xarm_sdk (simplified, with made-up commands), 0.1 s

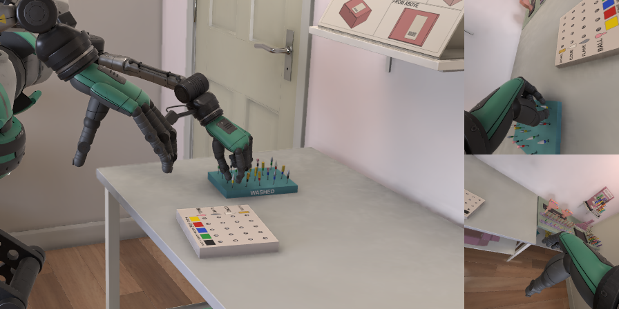R 370 -418 293, 0 0 -100, 100 0 0, 96, tips 15 -12 123, 21 106 124, 4 106 125, -13 107 122, -28 104 102. L 575 240 46, 14 17 -97, -77 64 0, 4, tips 15 -33 125, 16 -61 125, 6 -44 74, -10 -40 66, -21 -39 60. Camera 438 -1421 614, 8 95 -30, 100 -7 4
right.set_servo_cartesian([370.5, -418.3, 293.3, -179.9, 0.0, 90.0])
right.set_gripper_position(850)
right.move_thumb(14.9, -12.0, 123.1)
right.move_index(21.1, 105.6, 124.2)
right.move_middle(3.9, 106.3, 125.3)
right.move_ring(-12.6, 106.7, 121.6)
right.move_little(-28.2, 104.3, 102.2)
left.set_servo_cartesian([575.3, 239.6, 46.5, 179.9, 13.0, -129.5])
left.set_gripper_position(38)
left.move_thumb(15.1, -32.9, 124.6)
left.move_index(15.9, -60.6, 125.3)
left.move_middle(6.2, -43.7, 74.0)
left.move_ring(-9.9, -40.3, 66.2)
left.move_little(-21.4, -38.8, 59.6)

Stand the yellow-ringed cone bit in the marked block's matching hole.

right.set_servo_cartesian([370.3, -418.5, 293.8, -180.0, 0.0, 90.0])
left.set_servo_cartesian([574.6, 239.9, 41.1, 180.0, 13.0, -129.5])
left.set_gripper_position(40)
left.move_thumb(15.5, -32.2, 124.6)
left.move_index(15.9, -61.6, 125.5)
left.move_middle(6.2, -43.6, 74.1)
left.move_little(-21.1, -38.8, 59.7)
